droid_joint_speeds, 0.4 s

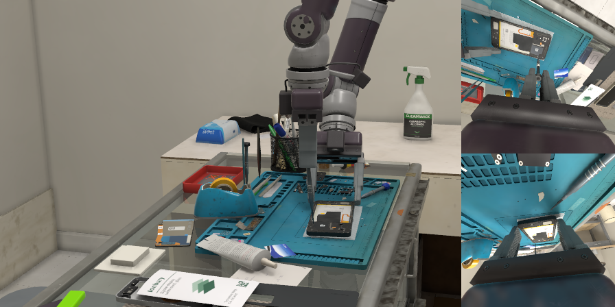R joints -20 43 58 60 76 37 -148, 401 75 27, -8 59 -80, -99 -15 0, 74. L joints 3 24 35 98 -1 23 10, 418 206 136, 0 0 -100, -21 98 0, 14. Torso joints 925. Base. Camera 121 1414 486, 33 -91 -26, -94 -33 -3

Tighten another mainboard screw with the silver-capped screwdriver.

[0.00, 0.00, 0.00, 0.00, 0.00, 0.00, 0.00, 0.28, 0.01, 0.00, 0.01, 0.00, 0.01, 0.00, 1.91, 1.00, 0.000, 0.000, 0.000, 0.000]
